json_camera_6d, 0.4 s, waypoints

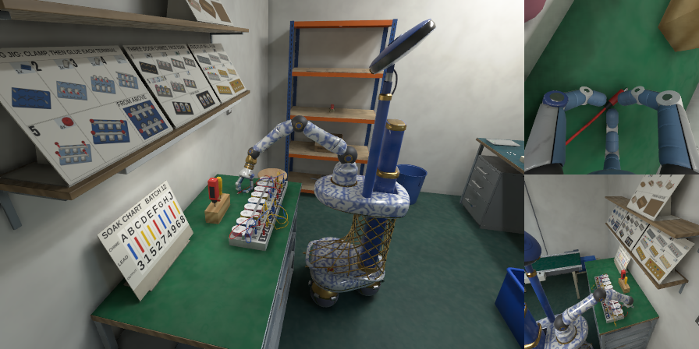R -130 106 1692, -31 95 0, -95 -31 7, 20, tips 0 -17 132, 16 9 133, -15 10 132. Base. Camera 837, 0 -90 -43
{"arm": {"position": [-0.130, 0.106, 1.692], "rotation": [-0.064, -0.017, -0.998, -0.948, -0.312, 0.066], "gripper": 0.020, "thumb": [0.000, -0.017, 0.132], "index": [0.016, 0.009, 0.133], "middle": [-0.015, 0.010, 0.132]}, "base": [0.000, 0.000, 0.000]}

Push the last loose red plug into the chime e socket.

{"arm": {"position": [-0.131, 0.111, 1.695], "rotation": [-0.061, -0.017, -0.998, -0.947, -0.316, 0.064], "gripper": 0.013, "thumb": [0.000, -0.013, 0.133], "index": [0.012, 0.007, 0.133], "middle": [-0.012, 0.007, 0.133]}, "base": [0.000, 0.000, 0.000]}
